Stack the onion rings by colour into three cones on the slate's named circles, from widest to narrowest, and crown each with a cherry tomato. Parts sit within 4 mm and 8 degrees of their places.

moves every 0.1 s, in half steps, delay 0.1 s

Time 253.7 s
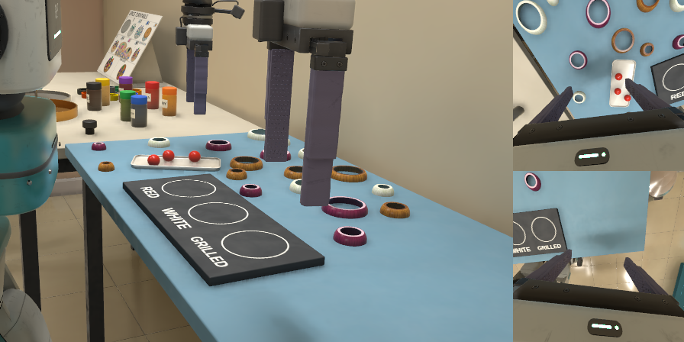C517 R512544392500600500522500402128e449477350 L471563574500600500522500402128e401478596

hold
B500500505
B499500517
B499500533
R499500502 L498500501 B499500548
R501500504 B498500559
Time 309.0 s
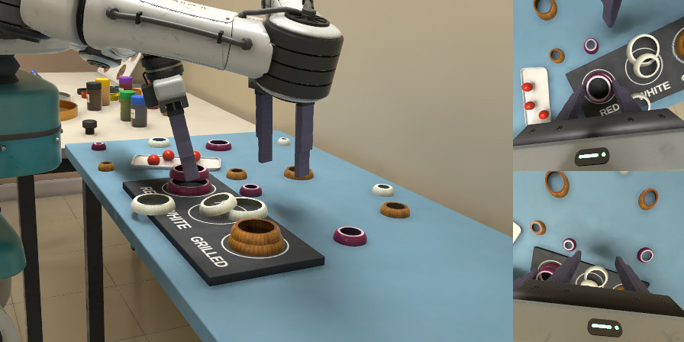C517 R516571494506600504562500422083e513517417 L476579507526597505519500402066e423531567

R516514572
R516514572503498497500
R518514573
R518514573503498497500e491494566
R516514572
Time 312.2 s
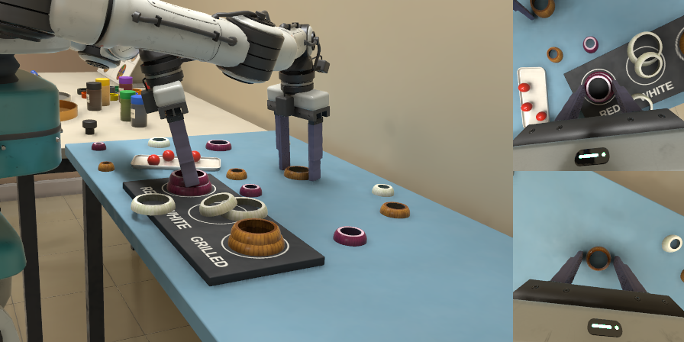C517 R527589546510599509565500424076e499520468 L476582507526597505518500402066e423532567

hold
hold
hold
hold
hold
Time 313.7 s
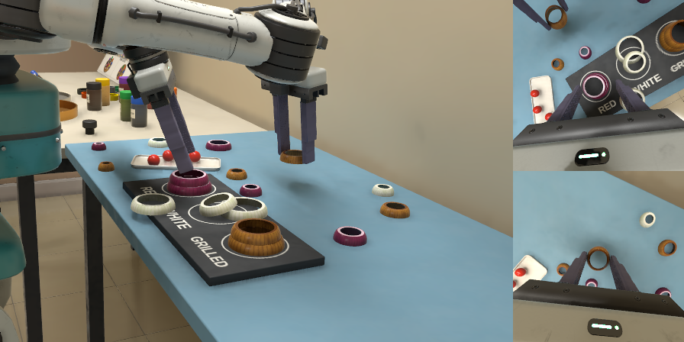C517 R523575526512599510564500423057e509517448 L475572502536593508506507400084e426524566

R476482403499502502500 L496484484507514489500e507486498
R476486403 L496488491504510493500e506490493
R478488401498502501500 L497492495503504497500e505492497
R478490401498504501500 Le503496497
R478492403 L500498500
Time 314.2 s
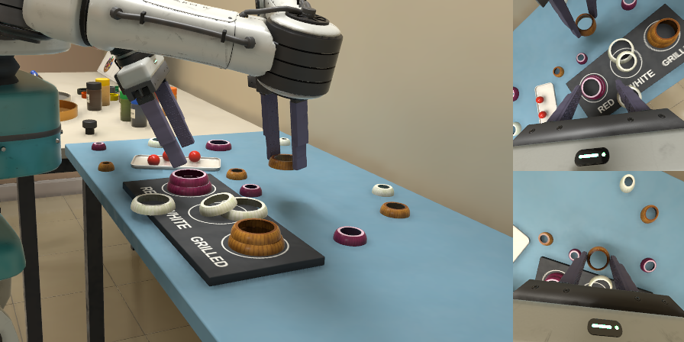C517 R517571502512599510563500422057e513517421 L474569499543590509497511401084e429519565

R476496403499502502500
R476500401
R478502401498502501500
R478508403498504501500
R477512405
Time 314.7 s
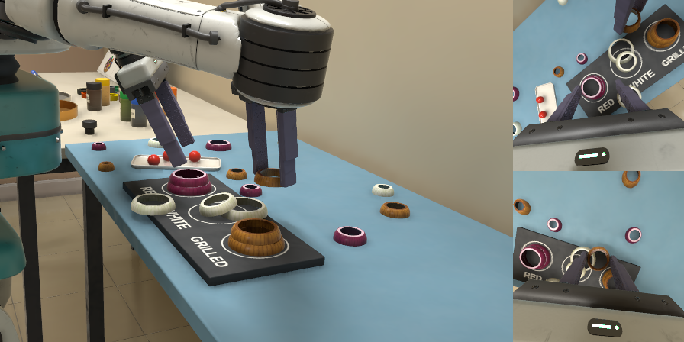C517 R511570472512599509561500420057e507514394 L474568499543590509497511401084e429519565

R479518408499502502500
R480522418499502502500
R486522436
R492520459498502501500
R495516478
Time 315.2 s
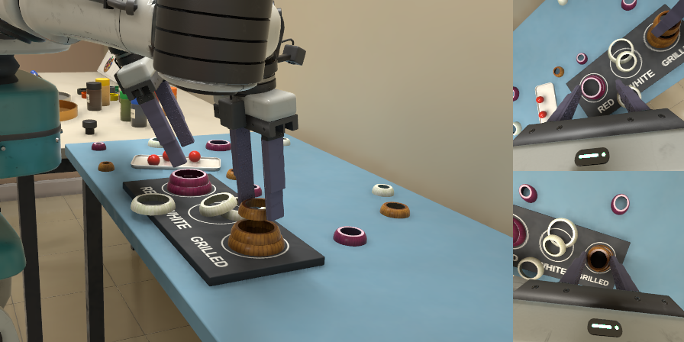C517 R506575450512599509559500419057e493508370 L474568499543590509497511401084e429519565

hold
hold
hold
R500502500
R500508500
R499510502
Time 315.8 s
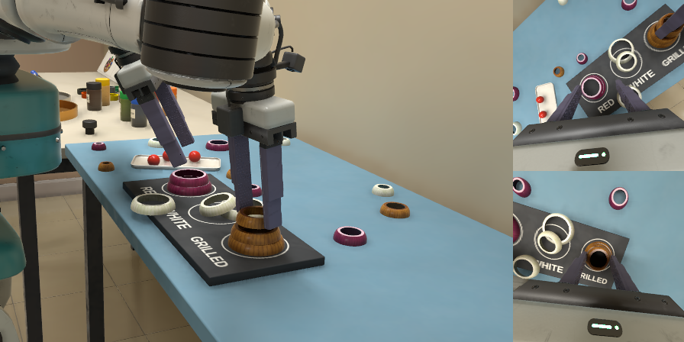C517 R506577449511599508559500419057e491507368 L474569499543590509497511401084e429519565

R499508502
R500506500
hold
hold
R500500500500500500538 L500500500500502500492
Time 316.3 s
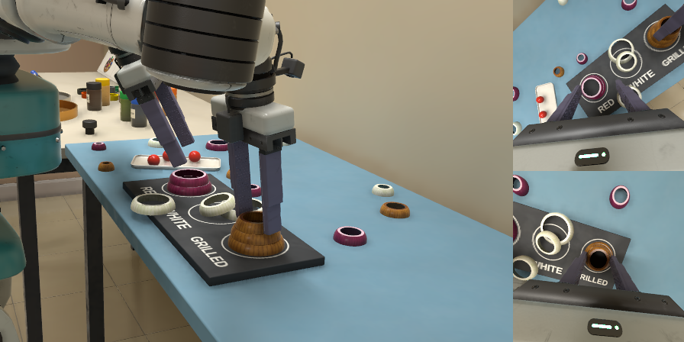C517 R505579449511599508558500419057e491508369 L474568499543590509497511401084e429519565

hold
hold
hold
hold
hold
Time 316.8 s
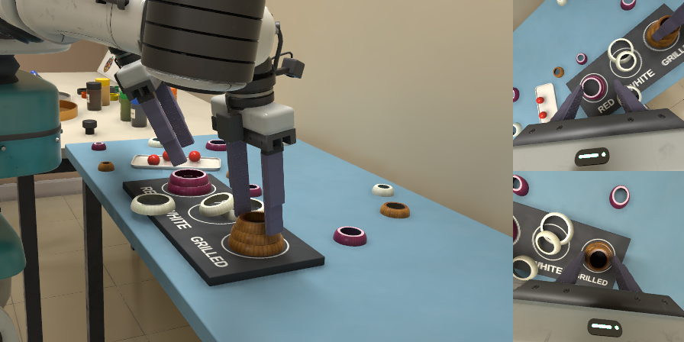C517 R505579449511599508558500419076e491508369 L474568499543590509496511401076e429519565

hold
hold
L501500498
R500492500 L504498493501502498500
R501482498 L510496486501504498500
R506476493499502502500 L518496472501508496500
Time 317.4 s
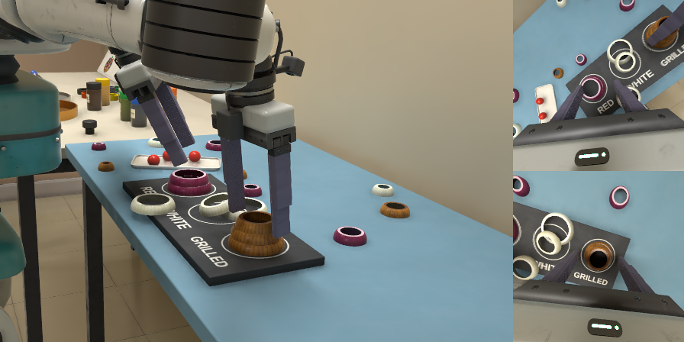C517 R505577449511599508558500419095e491508369 L474568498544590509496512401076e429519565

R516472488497506503500 L526498455500512492500
R530472473496514507500 L536504443500514492500
R544474460493518511500 L539510438502516492500
R550480453493520511500 L537516437502516492500
R549484455493520511500 L533522447500514492500
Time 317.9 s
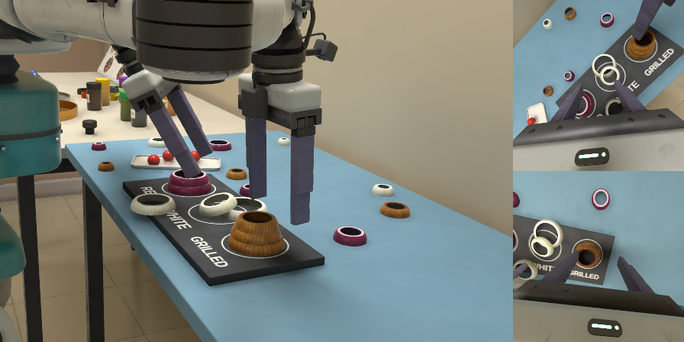C517 R513570442506600504549500413095e490506367 L483569484550586504484514402076e434519556

R538488467496516509500 L522522462498512493500
R524494479497510505500 L514522479499508496500
R511498490498506501500 L507514489
L501504496499502498500
hold
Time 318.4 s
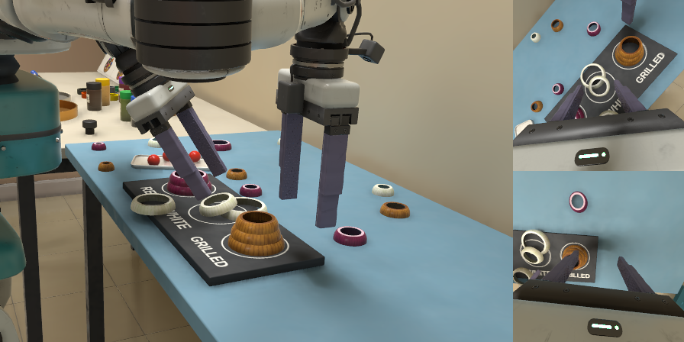C517 R520568435500600500539500408095e489505367 L488574477554584500478514404076e436522550

L499500502500500500500
hold
hold
L502504501
L504508501501500502500
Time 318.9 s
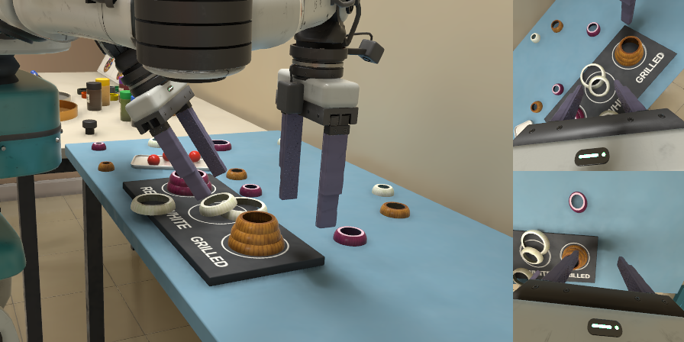C517 R520568435500600500539500408095e489505367 L488574477554584500477514404076e436522550

L504510501
L504510501
L504512501501500502500
L504512501
L504510501
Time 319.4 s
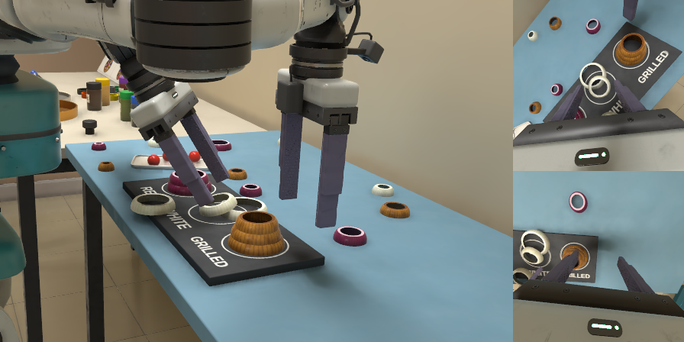C517 R520568435500600500539500408095e489505367 L489577477552585501477515404076e436523550

L504510501
L504510501
L502510501
L502510501
L504510501
